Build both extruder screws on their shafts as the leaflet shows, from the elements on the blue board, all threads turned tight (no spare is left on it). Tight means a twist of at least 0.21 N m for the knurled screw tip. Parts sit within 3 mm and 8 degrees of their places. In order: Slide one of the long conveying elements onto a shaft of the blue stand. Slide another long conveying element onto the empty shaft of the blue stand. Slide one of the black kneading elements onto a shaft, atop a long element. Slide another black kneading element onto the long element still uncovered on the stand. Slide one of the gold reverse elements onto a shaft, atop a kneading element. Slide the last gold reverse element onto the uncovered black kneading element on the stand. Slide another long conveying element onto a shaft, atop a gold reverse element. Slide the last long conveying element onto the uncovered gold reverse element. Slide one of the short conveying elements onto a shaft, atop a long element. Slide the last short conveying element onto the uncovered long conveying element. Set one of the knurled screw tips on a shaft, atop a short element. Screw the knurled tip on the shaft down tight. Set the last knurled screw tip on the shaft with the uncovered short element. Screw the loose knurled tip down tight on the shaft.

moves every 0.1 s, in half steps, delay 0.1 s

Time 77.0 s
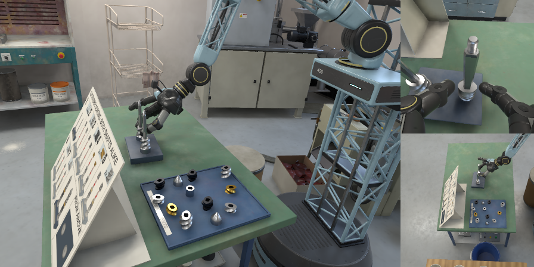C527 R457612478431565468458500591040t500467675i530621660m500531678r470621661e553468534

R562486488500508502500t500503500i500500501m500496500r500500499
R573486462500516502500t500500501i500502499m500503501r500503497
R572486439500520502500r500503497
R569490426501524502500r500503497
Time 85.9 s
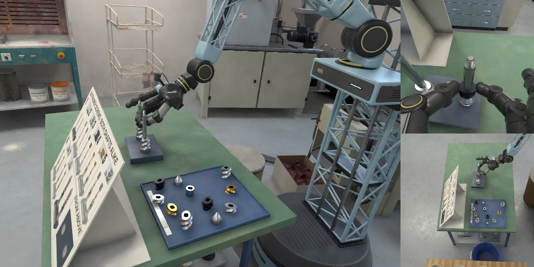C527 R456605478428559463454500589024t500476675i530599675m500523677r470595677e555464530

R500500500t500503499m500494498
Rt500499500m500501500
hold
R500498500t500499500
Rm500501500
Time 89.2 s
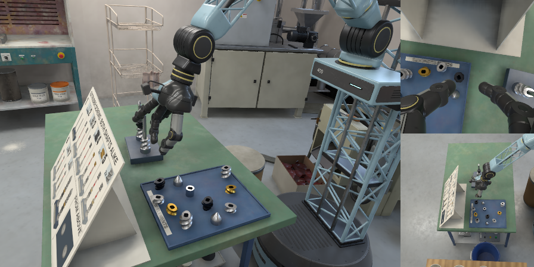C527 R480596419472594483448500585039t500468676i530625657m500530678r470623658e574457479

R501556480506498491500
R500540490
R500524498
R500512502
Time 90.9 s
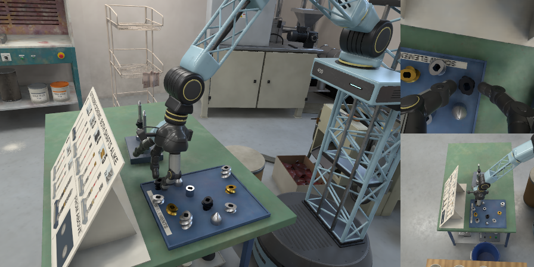C527 R481621415479597487446500584034t500471676i530625657m500527678r470623658e566475470

R500502500t500502499m500497499
Rt500508497i500496504m500488496r500499501
Rt500514495i500493506m500479492r500495504
Rt500515495i500493506m500478492r500491507
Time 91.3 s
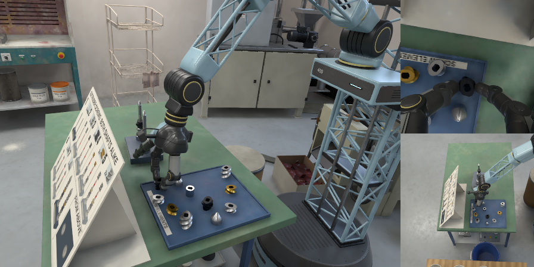C527 R481622415479597487446499584025t500475675i530623659m500522677r470623659e566476470

Rt500515495i500492506m500479492r500491507
Ri500492506m500479492r500492506
R500490500t500514496i500492506m500480493r500492505
R500474500t500513496i500492505m500481493r500492505
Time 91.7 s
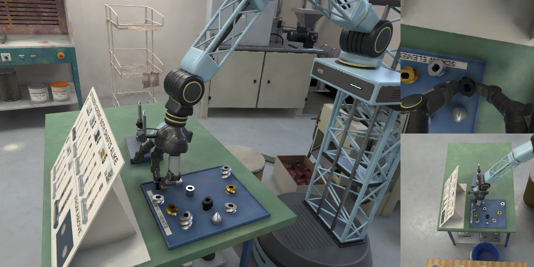C527 R481622415479597487446500584023t500476675i530613666m500522677r470612667e566476470

R500452502498496500500t500512496i500492505r500492505
R498430508500490498500t500511496i500493504m500483494r500492505
R494414517500482498500t500510497i500493504m500484495r500493504e502450552
R490402522500472500500i500494503m500485495
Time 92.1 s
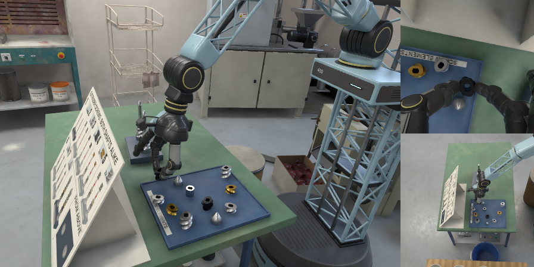C527 R481611416480597486442500582023t500476675i530604672m500522677r470602673e567470473

R489398530498464500500t500509497i500495502
R488398532499462498500i500496502m500486495r500498501
R487402538500462498500t500508497i500496502m500487495r500498501
R482406547500462498500i500496502m500487496r500498501
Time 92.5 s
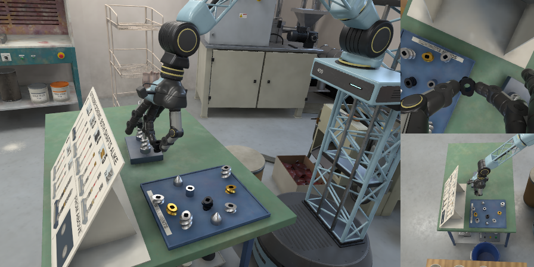C527 R479591421483597482425500566023t500476675i530598675m500522677r470599675e568459487

R479416561499464498500
R473430576499464498500t500508498
R469450587499462498500r500499500
R467470595499462498500
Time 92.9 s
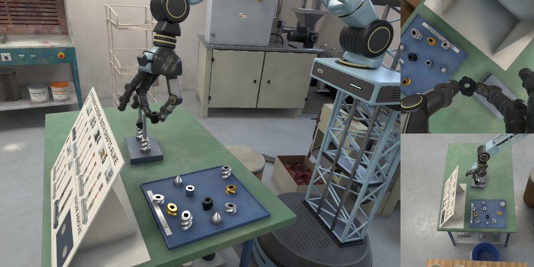C527 R474575434489597478410499544024t500475675i530595676m500522678r470598675e567453502

R466490599499464498500e473516586
R468502599500466498500t500507497m500489496r500498501e472522582
R468508589500468500500t500507498m500490497e473526570
R472510573498472500500t500506498e479526554
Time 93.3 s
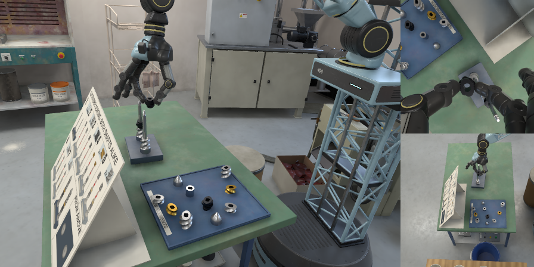C527 R468573454495597477402500520024t500475676i530595677m500522678r470596676e562455519

R479514553498480500500e481526537
R485518527500488500500
R492516508
hold
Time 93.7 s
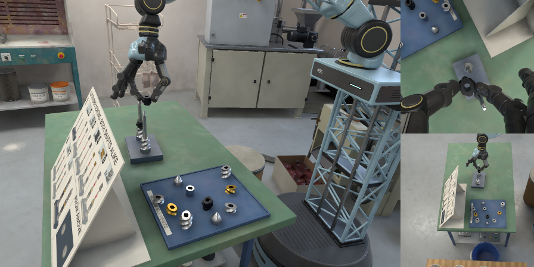C527 R464576463498597475400500507024t500475676i530595677m500522678r470595677e558459527

hold
hold
hold
R499498487
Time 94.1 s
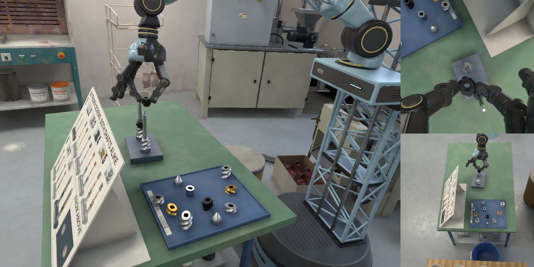C527 R463577463498597476400500507024t500475676i530595677m500522678r470595677e558460527

R496496474
R497498468
R498502475
R499506487
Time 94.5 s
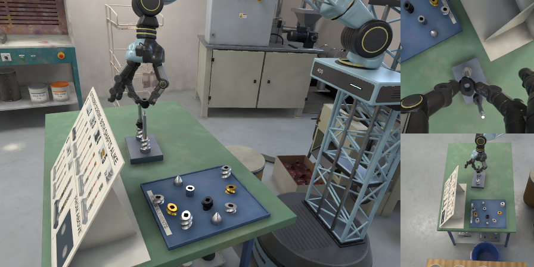C527 R463577458498597476400500507024t500475676i530595677m500522678r470595677e557461525

R499510496
R500512498
R500514500
R500514500
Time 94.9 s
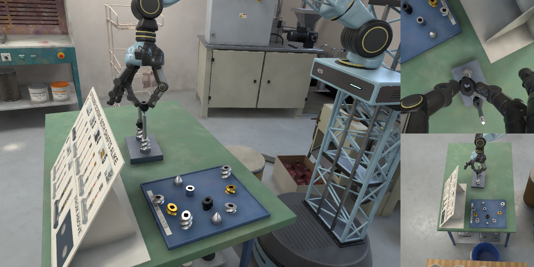C527 R463579457498597476400500507024t500475676i530595677m500522678r470595677e556463523

R500518500
R500518500
R502520500
R502528500
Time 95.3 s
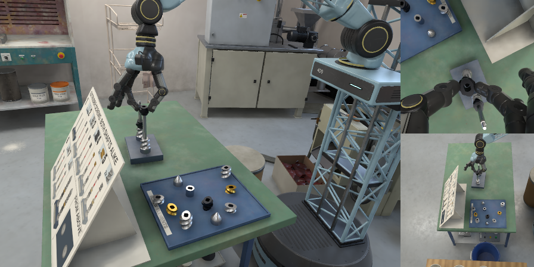C527 R462583457498597476400500507024t500475676i530595677m500522678r470595677e555464523

R500540500
R500556500
R502564500
R502562500
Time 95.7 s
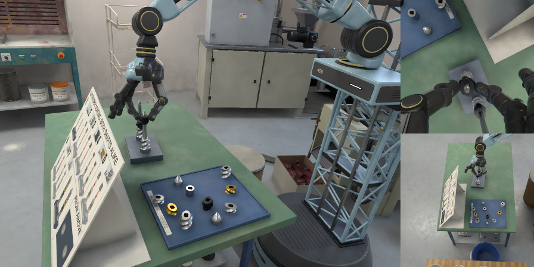C527 R462592457498597476400500507024t500475676i530595677m500522678r470595677e553468522

R502556500
R502542500
R502528500
R502518500
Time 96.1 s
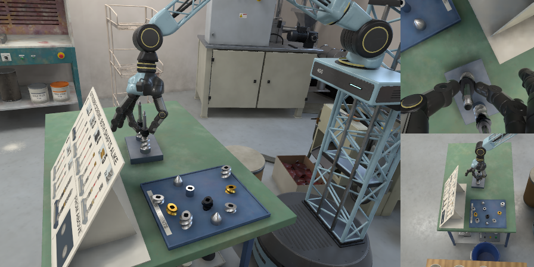C527 R462602457498597476400500507024t500475676i530595677m500522678r470595677e550474522

R502512500
hold
Rt500504499m500493498
Rt500501499m500497499
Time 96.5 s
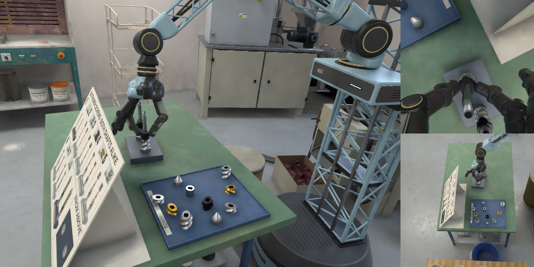C527 R462604457498597476400499507024t500475676i530595677m500522678r470595677e549475521

Rt500499500m500501500
hold
R500496500t500499500
Rt500498500m500500499
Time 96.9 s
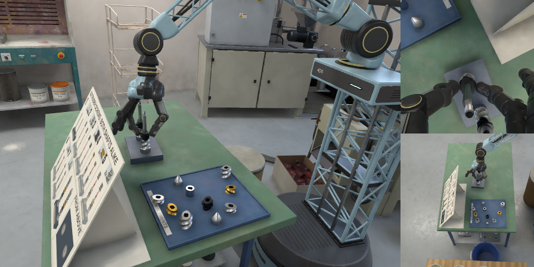C527 R463604457498597476400500507027t500474676i530595677m500525678r470595677e549475521

Rt500497500m500502500
Rt500494500i500510495m500507500r500510495
Rt500494500i500517491r500517491
Ri500521487r500522486
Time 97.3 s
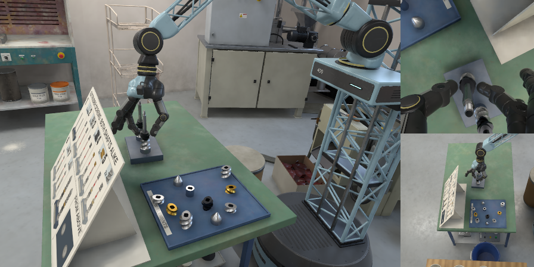C527 R463604457498597476400500507035t500471676i530599674m500528678r470600674e549475521

Ri500519487m500501500r500519487
hold
R500492500t500501500i500509493m500498500r500508493
R500476500t500504499i500502498m500494498r500501499
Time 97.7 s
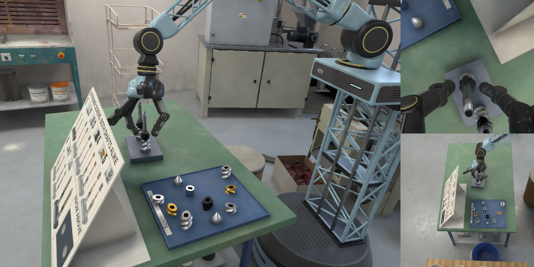C527 R463604457498597476400500507041t500467676i530621660m500531678r470621660e549475521

R500452500498500500500t500501500i500503497m500499500r500503497e511478515
R500430502496498499500
R501412502494496501500
R500400500492494500500
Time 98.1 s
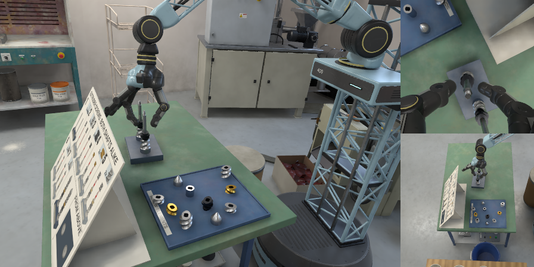C527 R462593457498597474400500506037t500469675i530624657m500529678r470624657e551471524

R514400493490492500500t500499500
R534412479490492500500
R558434465490492500500
R577454453490492498500
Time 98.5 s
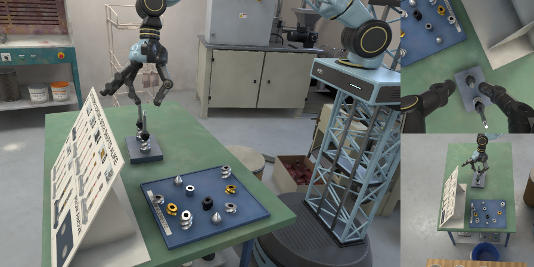C527 R467574455499595468400499502038t500468676i530625657m500529678r470625657e557461529

R586474449490492498500
R589486447490492498500
R589492445490492498500e524470512
R591498446490492498500e521474513
